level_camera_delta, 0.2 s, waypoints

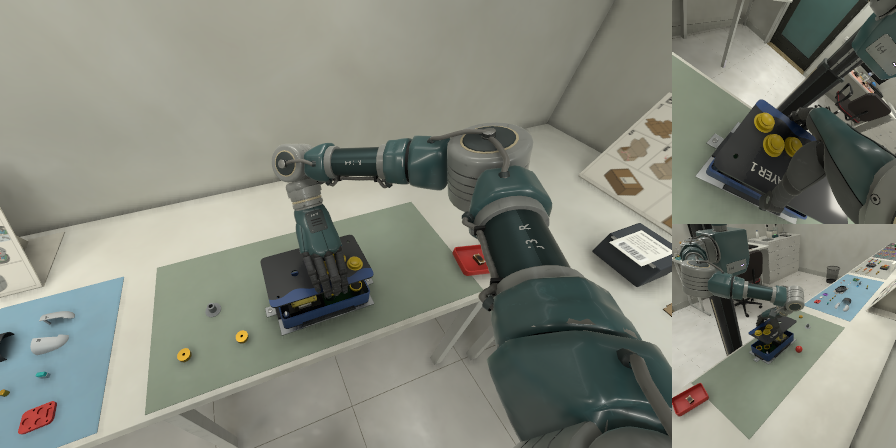R -15 499 361, 4 100 -5, 36 -7 -93, 96, tips 15 -18 119, 21 114 119, 4 112 121, -12 113 119, -28 105 101. Base. Head -20 46. Camera 607, 0 72 69, 100 0 0

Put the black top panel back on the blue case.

R505519502500500500500t497519504i499479506m500492502r500493502l500501500 B500500500
